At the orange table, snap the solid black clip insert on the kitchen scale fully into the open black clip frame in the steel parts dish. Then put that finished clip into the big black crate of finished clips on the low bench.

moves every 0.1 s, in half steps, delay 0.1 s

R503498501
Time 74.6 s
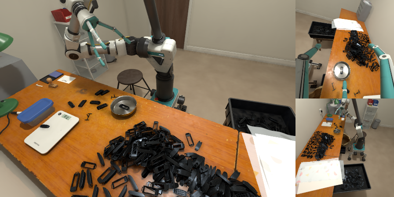C543 R457565398558566452428514432175t500404700i583548700m417548700e374589468

B498503505
B492510518
B485519535
B478527550
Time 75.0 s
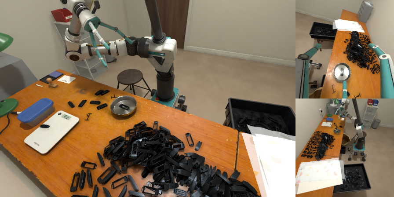C543 R463565397560566454431514429175t500404700i583548700m417548700e377589465

B473533561
B471535567
B471534567
B474531561
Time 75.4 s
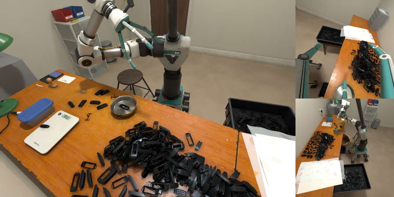C543 R503564391567566466445514418175t500404700i583548700m417548700e402588443

B478525550
B485517535
B493508518
hold
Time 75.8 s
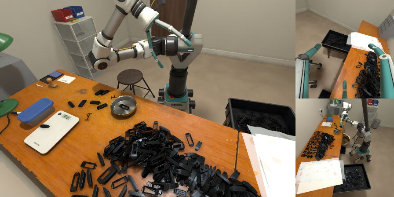C543 R530564393570567475456513411175t500404700i583548700m417548700e425589431

hold
hold
hold
hold
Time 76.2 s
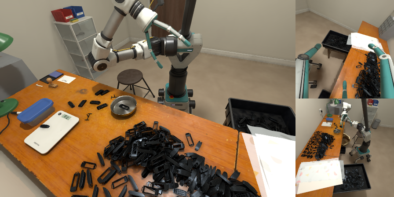C543 R528565392571566475456514411175t500404700i583548700m417548700e426589430

hold
hold
hold
hold
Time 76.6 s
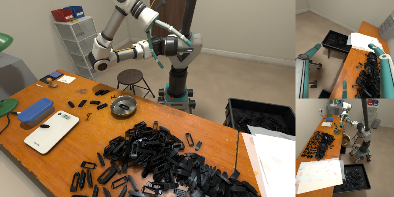C543 R529565392571566475456514411175t500404700i583548700m417548700e427589429

R481500498496498506500t500504500i496498500m504498500
R458504491492494512500t500510500i492495500m509495500
R423508480487488519500t500512500i490494500m510494500
R400514473481484526500t500511500i490495500m509494500
R385516469479482532500t500511500i490495500m509495500e473506541
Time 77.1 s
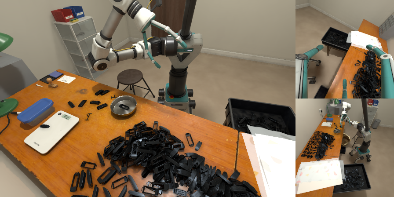C543 R523566391568569475458508410159t500414700i575543700m426543700e426589431

R380518469480482533500t500511500i490495500m510495500e467488557
R378518470481480535500t500511500i491494500m510495500e463474572
R378520470481478535500t500511500i491494500m510494500e466474570
R378520470481478535500t500511500i491494500m509494500e474474563
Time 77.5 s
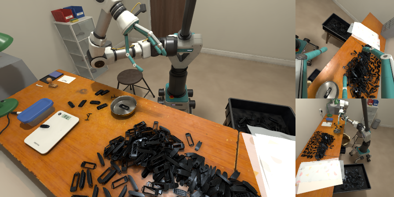C543 R499570385556579473471489405128t500430700i561536700m439536700e420586442

R378522470481476535500t500511500i490495500m510494500e477480559
R380524469484476536500t500511500i490495500m510494500e482484548
R380524469484474536500t500511500i490494500m510494500e486484542
R382526468486474537500t500512500i490494500m510494500e489488534
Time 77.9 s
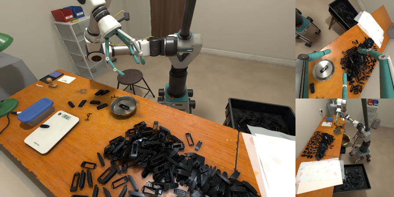C543 R479574380545585472486476404103t500442700i551530700m450529700e417583450

R382528468486474537500t500512500i490494500m510494500e490492531
R383530470486472537500t500512500i490494500m510494500e492494526
R385530469488472536500t500512500i490494500m511494500e494494520
R386532471490470535500t500512500i489494500m511494500e496496515
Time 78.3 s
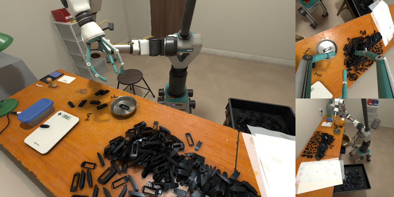C543 R455581374529591471510467406070t500460700i537521700m464521700e416580456

R387532470491470537500t500513500i489494500m511494500
R390534471491470537500t500511500i489494500m511494500
R393536472493470536500t500506500i495497500m505497500
R394538471494468536500t500503500i495497500m504497500
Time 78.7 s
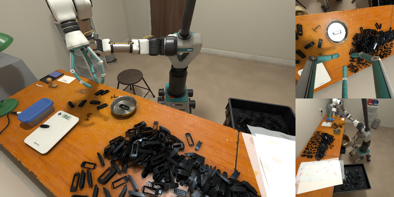C543 R434587369515594471534467412039t500475700i523514700m477513700e415581457

R395538473497468537500t500508498i491495497m509495497
R397540472499468536500t500501500i498499500m502499500
R400540473499468536500e498510501
R402542474501466535500i503502501
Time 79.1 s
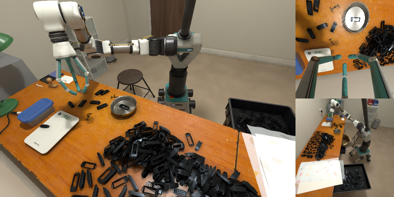C543 R417593365503596471553474419025t500481699i517510698m484509698e415583456

R403542476501466535500
R405544475503466536500
R407546475505468535500
R412546477505468535500
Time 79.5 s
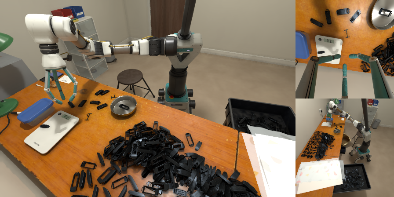C543 R396602360488595472574490434032t500477700i520512699m480511700e415586456

R415548478507468534500
R415550478509466533500
R417550477511466533500
R419552478511466533500
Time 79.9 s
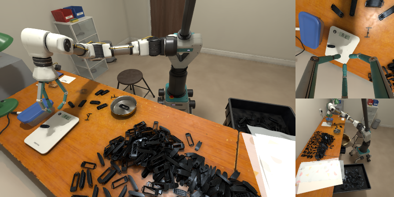C543 R380611356476593473586508450032t500477700i520512699m480511700e415588454

R422554479512466532500
R425554480514468531500
R429554480513468529500
R442546485512472525500
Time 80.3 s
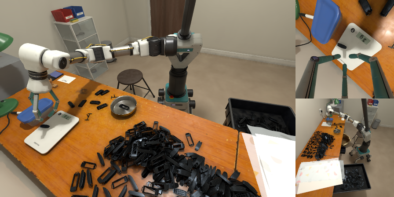C543 R367620353466591475591525467032t500477700i520512699m480511700e415590453

R456536490509478520500
R474520496506488513500
hold
hold
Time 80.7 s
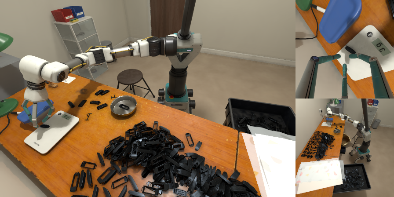C543 R358627350459588476591537482032t500477700i520512699m480511700e416593451

hold
hold
R503496501
R497500503507502501500
R488510508516504501500
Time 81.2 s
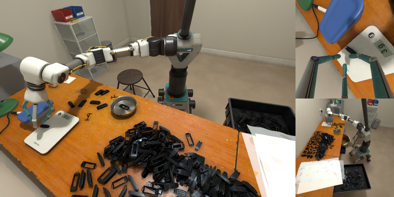C543 R357627350458588476591538482032t500477700i520512699m480511700e415593452

R481520511527504501500
R480526514530506499500
R482530513533506500500
R486532508533506500500
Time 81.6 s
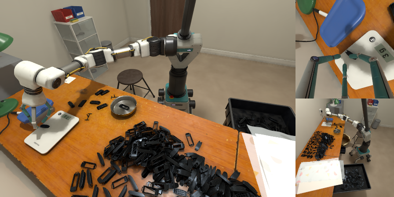C543 R354631353458590490590540486032t500477700i520512699m480511700e420592440

R492530506527506501500
R498524505516504501500
R501516506
R503512505
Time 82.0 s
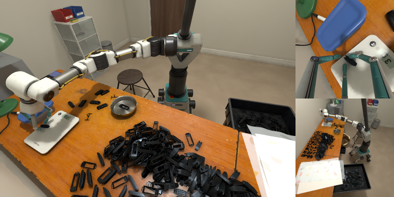C543 R352636354459591504590542489032t500477700i520512699m480511700e425591431

R503508503
hold
hold
Rt500503500i498500501m502500500
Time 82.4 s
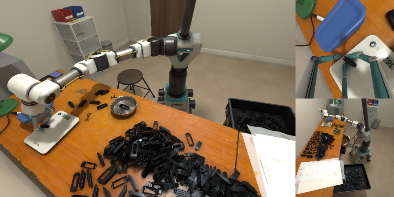C543 R352638354458591505590542489031t500477700i520510699m481510699e425592431

Rt500506500i493497501m504499501
Ri491496501
Rt500506500i495499500m504499500
Rt500505500i496499500m505499500
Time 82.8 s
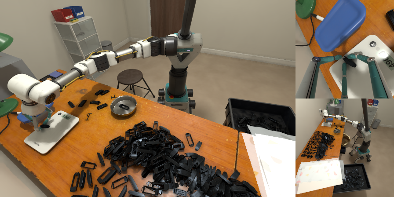C543 R352638354458591505590542489021t500483700i514507700m484508699e426592431

Rt500503499i495499499m505499499
Rt500502498i494498498m506498498
hold
R502498504
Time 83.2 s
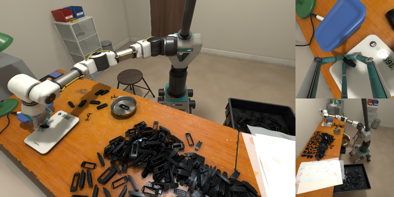C543 R352638354458591505590542489015t500487699i513506699m485506699e425592431

R503490503m505500499
R503482503
R506464504
R506452504
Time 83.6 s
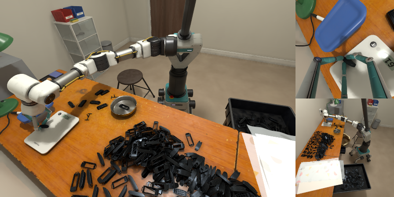C543 R351638354458591505590542489014t500488698i512505699m485506699e426592431

R504458505
hold
hold
hold
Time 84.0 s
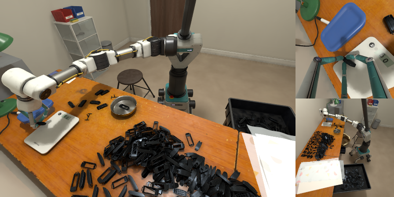C543 R351631354458591505590542489014t500488698i512505699m485506699e427589429

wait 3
R506496504
R510494507
hold
hold
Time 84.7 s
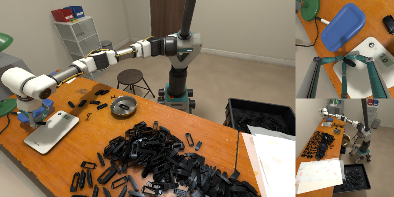C543 R352631355458591505590542489014t500488698i512505699m485506699e426589430

hold
hold
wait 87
R510494507496506502500e499496503
R513492509490512502500e489504514
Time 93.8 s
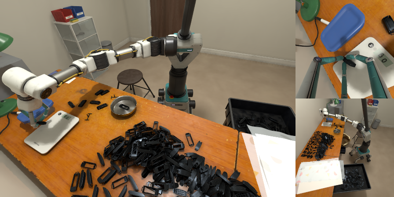C543 R352631355458591505590542488014t500488698i512505699m485506699e426589431

R521486512481522502500e479508532
R526484514474530501500e475514540
R532482516471536498500
R534484517471538498500
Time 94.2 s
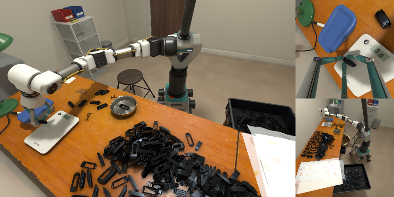C543 R356629356457590500586541469014t500488698i512505699m485506699e421590439

R535484519470538496500
R537484518469536495500
R538484520470536492500
R540484519472538491500
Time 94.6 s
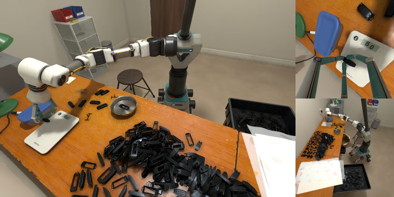C543 R362627358458590492577531444014t500488698i512505699m485506699e417592448

R540486519473538490500
R541486518473538488500
R540486521472538487500
R543486522474538486500
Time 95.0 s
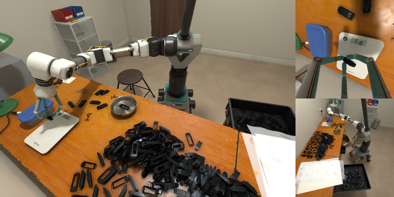C543 R368625360460591487565518426014t500488698i512505699m485506699e415593453

R543488522475538485500
R545486521475538483500
R547488520476536482500
R546488523476536480500
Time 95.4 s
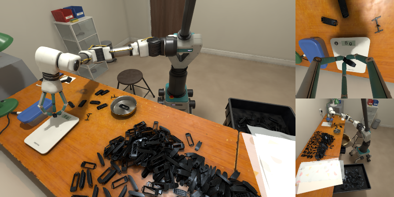C543 R376624364465592481545498411014t500488698i512505699m485506699e412594462

R548490522477536480500
R546490523479538479500
R548490522481538478500
R548490522483538477500
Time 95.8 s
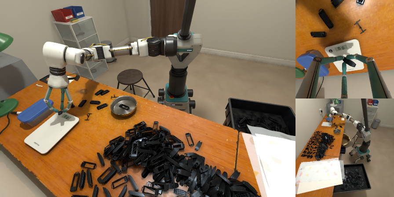C543 R383623366470592476526484405014t500488698i512505699m485506699e411595467

R548490522482538475500
R548490522482538475500
R549492521484538474500
R548494524486536474500
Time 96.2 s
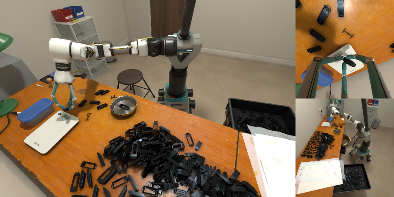C543 R392622369477593472501471404014t500488698i512505699m485506699e411595472

R550494523486536474500
R548494524487536473500
R549494521489538472500
R549494521490538469500
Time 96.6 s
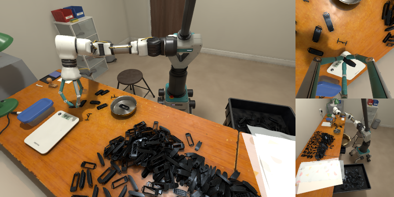C543 R400621373485594468475465409014t500488698i512505699m485506699e410594478

R549494521490538469500
R548496522491536471500
R548496522493536470500
R548496522495536469500
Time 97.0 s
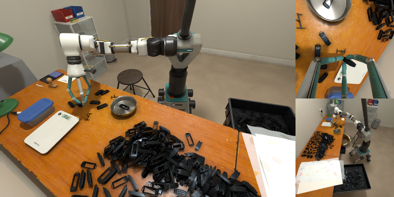C543 R409621376493594465450467420014t500488698i512505699m485506699e410594483

R548496522497536469500
R548498522497536469500
R547498520498536468500
R545498521498536468500
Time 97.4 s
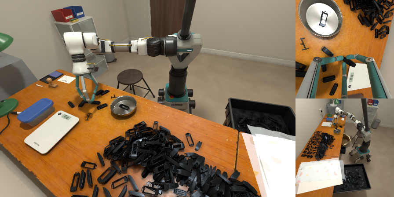C543 R419621379503593463426477436014t500488698i512505699m485506699e410593490

R547498520501536469500
R545500521503536468500
R544500519503536468500
R544500519505536469500e500504520
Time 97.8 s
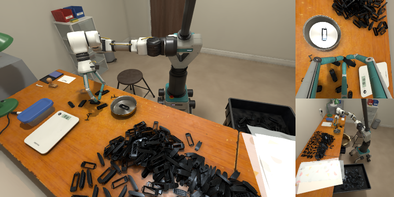C543 R426621382511592462413491452014t500488698i512505699m485506699e411593493

R542500520505536469500e501506517
R543500518507534468500
R541502518509534467500
R540502519510534469500
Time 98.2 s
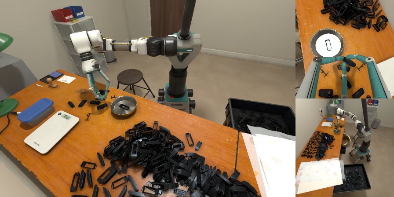C543 R434622385521590461404512474014t500488698i512505699m485506699e411594497

R541502517510534469500
R539502517512534468500
R536502516514534469500
R536502516514534469500
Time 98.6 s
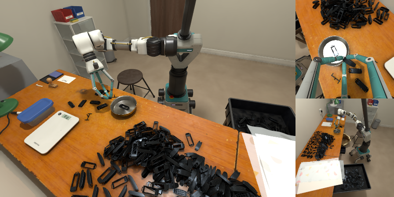C543 R441623388530587462405531495014t500488698i512505699m485506699e412594501

R535504515517534470500
R535504515517534470500
R533504514518532472500
R533504514520532471500
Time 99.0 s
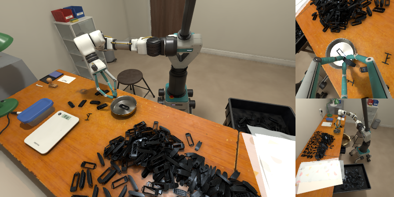C543 R447624390538585463413546518014t500488698i512505699m485506699e412593503

R530504513520532471500
R527504512521532473500
R522504510519526478500
R519502507514520483500
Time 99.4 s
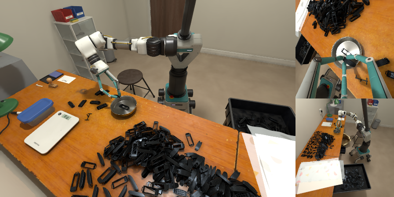C543 R452625392544583465425555536014t500488698i512505699m485506699e412593504

R511500506508512490500
hold
R503496503502502499500
hold
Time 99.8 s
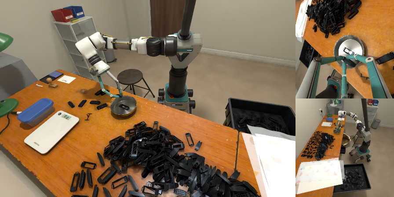C543 R454625392547582466432558544014t500488698i512505699m485506699e413593505

hold
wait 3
R500498500
hold
hold
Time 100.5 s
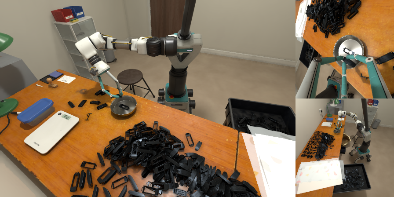C543 R454625392547582466431558545014t500488698i512505699m485506699e413593504

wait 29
R508500494499500498500
R515504484500500496500
R522512472499500494500
R527520463498498492500
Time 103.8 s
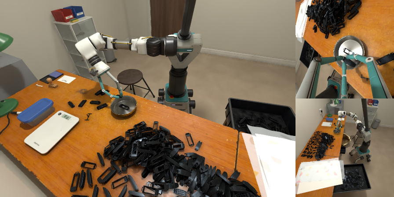C543 R454625391547581466432558545014t500488698i512505699m485506699e412593503

R529530462499498487500
R526536466498498486500
R520538476499500487500
R513532485498500490500
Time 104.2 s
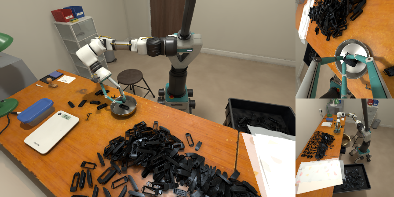C543 R459631384554577467436563543014t500488698i512505699m485506699e411593498

hold
R504508498
hold
hold
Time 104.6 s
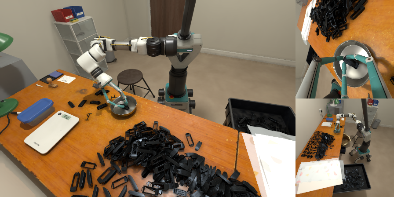C543 R460635382557575466438566543014t500488698i512505699m485506699e411593498

hold
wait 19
R503500501
R503504501
R503506501
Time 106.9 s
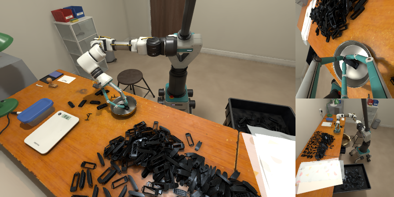C543 R460635382556575466438566543014t500488698i512505699m485506699e411593498

R501506502
Rt500498501i498501499m503500499
Rt500494501i502503500m499502500
Rt500492501i505505500m497504500
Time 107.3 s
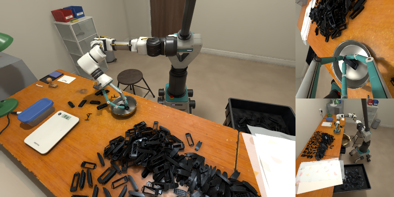C543 R460636382557575466438566543016t500487698i513505699m485507699e411593498

Ri505505501m497504501
Rt500497501
Rm499501500
R503490501
R503484501499498503500
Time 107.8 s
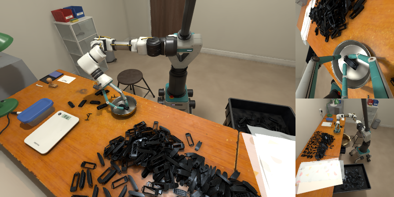C543 R460636382556575466438566543029t500479700i518511700m482511700e411593498

R504482500501490513500
R506484499505480524500
R507486497507474534500
R507488497509470538500t500504500i497498500m502499501
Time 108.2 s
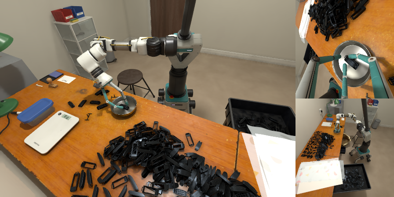C543 R460634382554579469433562540029t500479700i518511700m482511699e411594495

R505488497509470538500t500506500i495497500m504498501
R505490497509470538500t500506500m504497500
R506492499509470538500t500502499i498498499e502494422
R507492501509470538500t500505499i494496498m507496498e507494424
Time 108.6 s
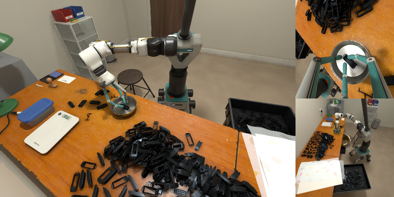C543 R460634383537591483413541528018t500486700i514508700m486508700e410595478

R507492501509470538500t500501500i498499500m502499500
R505496502509470538500
R505498502509470538500i502501501
R505498502508470536500t500499500
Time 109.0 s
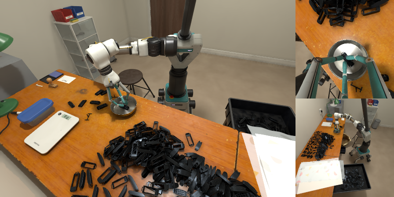C543 R459634383518598494403519513013t500487699i511507699m488507699e412593466

R505500502507474530500
R505500502506480523500
hold
R503496503502496508500
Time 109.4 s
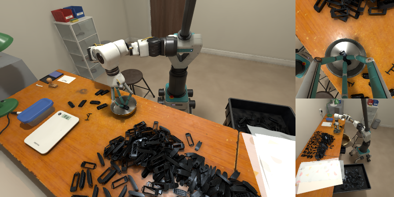C543 R459634383503600499400503500014t500486699i512507700m488507700e413593459

hold
hold
hold
R499502503t500505500i495498500m504497500
